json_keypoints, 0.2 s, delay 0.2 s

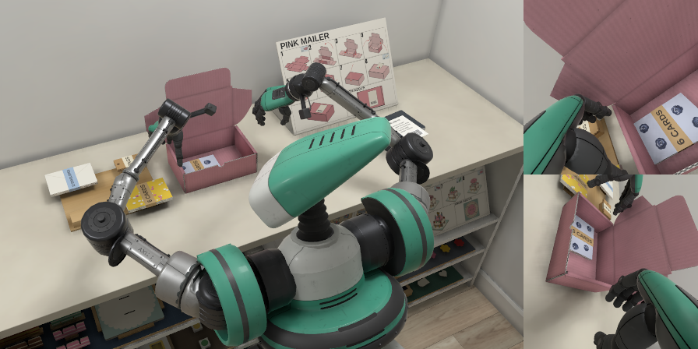R 644 -172 943, 30 -17 -94, 50 87 0, 44, tips 15 17 124, 21 76 125, 4 76 125, -13 77 121, -27 79 109. L 669 129 916, -1 0 -100, -100 0 1, 95, tips 15 7 124, 21 -100 126, 4 -105 125, -12 -105 121, -28 -103 103. Base. Camera -506 453 1890, 67 -34 -66, -44 -90 2
{"right": {"points": [608.6, -151.2, 1055.7, 628.4, -199.3, 942.9, 660.4, -143.7, 943.0], "thumb": [14.7, 16.9, 124.3], "index": [21.1, 76.3, 125.3], "middle": [3.7, 76.0, 125.2], "ring": [-12.8, 76.6, 121.4], "little": [-27.1, 78.5, 108.8]}, "left": {"points": [670.5, 128.1, 1035.7, 611.6, 128.8, 916.4, 726.7, 128.4, 915.1], "thumb": [15.4, 7.2, 124.5], "index": [20.7, -100.3, 125.9], "middle": [3.8, -105.4, 125.3], "ring": [-12.1, -104.6, 121.3], "little": [-28.0, -103.3, 102.6]}, "base": [0.0, 0.0, 0.000]}

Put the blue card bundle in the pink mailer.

{"right": {"points": [609.0, -151.6, 1054.8, 628.7, -199.6, 942.0, 660.7, -143.9, 942.2], "thumb": [14.0, 17.1, 124.5], "index": [21.1, 76.0, 125.2], "ring": [-12.7, 76.7, 121.4]}, "left": {"points": [679.2, 53.4, 1011.4, 620.6, 54.2, 891.7, 736.5, 53.8, 891.1], "thumb": [15.5, 10.1, 123.0], "index": [20.7, -104.5, 124.3], "middle": [3.7, -105.0, 125.4], "ring": [-12.1, -104.7, 121.2], "little": [-27.7, -102.4, 103.5]}, "base": [-0.1, 0.0, 0.000]}
